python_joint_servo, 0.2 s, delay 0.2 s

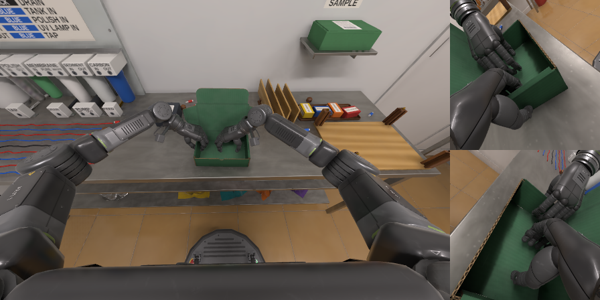R joints 58 25 -63 82 81 -66 -40, 490 -25 28, 0 0 -100, 10 100 0, 57, tips 15 10 124, 21 83 125, 4 83 125, -12 83 122, -27 86 109. L joints 66 36 -75 76 105 -63 -64, 501 115 27, 0 -5 -100, 4 100 -5, 8, tips 15 -39 122, 21 -62 124, 4 -62 124, -12 -62 121, -27 -63 109. Torso joints 291. Base. Head -1 51. Camera 87 0 573, 59 -1 -81, -2 -100 0
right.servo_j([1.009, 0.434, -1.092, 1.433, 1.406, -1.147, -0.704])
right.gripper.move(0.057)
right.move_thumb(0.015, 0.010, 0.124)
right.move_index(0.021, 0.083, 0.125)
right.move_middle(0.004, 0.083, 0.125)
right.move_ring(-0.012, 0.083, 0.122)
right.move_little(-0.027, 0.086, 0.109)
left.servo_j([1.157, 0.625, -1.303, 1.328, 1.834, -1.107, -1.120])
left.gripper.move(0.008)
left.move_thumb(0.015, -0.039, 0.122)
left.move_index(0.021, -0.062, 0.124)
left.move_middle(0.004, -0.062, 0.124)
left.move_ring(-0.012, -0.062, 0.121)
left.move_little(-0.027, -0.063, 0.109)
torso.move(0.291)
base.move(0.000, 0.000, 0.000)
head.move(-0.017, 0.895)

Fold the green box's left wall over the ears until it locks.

right.servo_j([1.046, 0.500, -1.093, 1.645, 1.315, -1.142, -0.374])
right.move_thumb(0.015, 0.011, 0.124)
right.move_middle(0.004, 0.083, 0.126)
left.servo_j([1.150, 0.620, -1.304, 1.317, 1.834, -1.101, -1.129])
left.gripper.move(0.000)
left.move_thumb(0.018, -0.063, 0.111)
left.move_index(0.020, -0.044, 0.118)
left.move_middle(0.004, -0.055, 0.121)
left.move_ring(-0.011, -0.056, 0.119)
left.move_little(-0.027, -0.060, 0.109)
torso.move(0.292)
